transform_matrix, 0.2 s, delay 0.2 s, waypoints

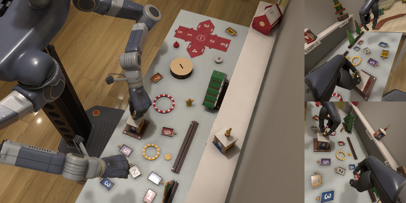R 330 -360 152, 0 0 -100, 83 55 0, 8, tips 15 30 124, 16 62 125, 6 44 74, -10 40 66, -21 39 60. L 323 -113 113, -20 -18 -96, -69 73 0, 4, tips 16 -32 124, 16 -57 126, 6 -45 63, -10 -43 56, -22 -41 51. Base. Camera 566 -665 1208, -14 49 -86, 98 21 -4
right matrix: -0.551 0.835 0.000 0.330 0.835 0.551 0.004 -0.360 0.004 0.002 -1.000 0.152; gripper: 0.008; thumb: 0.015 0.030 0.124; index: 0.016 0.062 0.125; middle: 0.006 0.044 0.074; ring: -0.010 0.040 0.066; little: -0.021 0.039 0.060
left matrix: -0.699 -0.688 -0.196 0.323 -0.664 0.726 -0.179 -0.113 0.265 0.005 -0.964 0.113; gripper: 0.004; thumb: 0.016 -0.032 0.124; index: 0.016 -0.057 0.126; middle: 0.006 -0.045 0.063; ring: -0.010 -0.043 0.056; little: -0.022 -0.041 0.051
base: 0.000 0.000 0.000

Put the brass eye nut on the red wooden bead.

right matrix: -0.551 0.835 -0.001 0.330 0.835 0.551 0.004 -0.360 0.003 0.001 -1.000 0.152; gripper: 0.007; index: 0.016 0.063 0.125; middle: 0.007 0.044 0.073
left matrix: -0.927 -0.265 -0.266 0.324 -0.257 0.964 -0.064 -0.115 0.273 0.009 -0.962 0.113; gripper: 0.000; thumb: 0.016 -0.047 0.120; index: 0.018 -0.044 0.121; middle: 0.006 -0.046 0.062; ring: -0.010 -0.043 0.057
